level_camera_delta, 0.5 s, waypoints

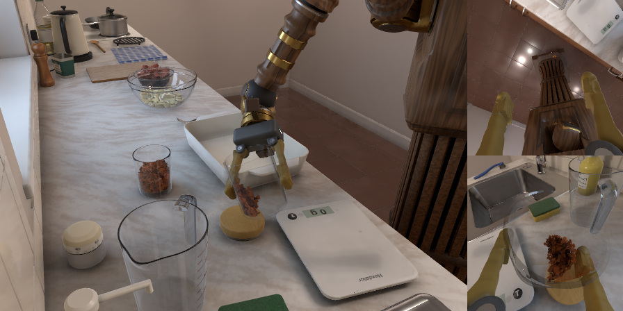R 43 359 547, -5 47 -88, -90 37 24, 88. L 465 48 510, 1 100 0, -94 1 34, 100. Camera 469, 0 48 88, 100 0 0

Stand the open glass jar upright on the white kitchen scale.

R603511464507450534490 L500500500500500500500
